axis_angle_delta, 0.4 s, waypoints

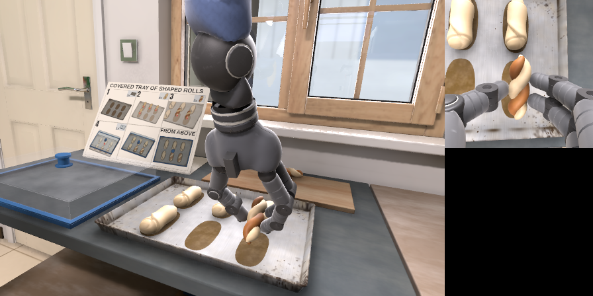R 201 -899 69, 22 -34 -92, -66 -74 11, 25, tips 0 -24 176, 15 23 177, -15 23 177. Base. Camera -160 -711 281, 92 -31 -24, -31 -95 5

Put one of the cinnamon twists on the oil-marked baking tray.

position: 0.2 -0.2 -1.9; rotation: 0.81 0.59 0.03 11.8; gripper: 1.0; thumb: 0.0 0.6 -0.2; index: 0.0 -0.4 -0.1; middle: 0.0 -0.4 -0.1
base: 0.0 0.0 0.0
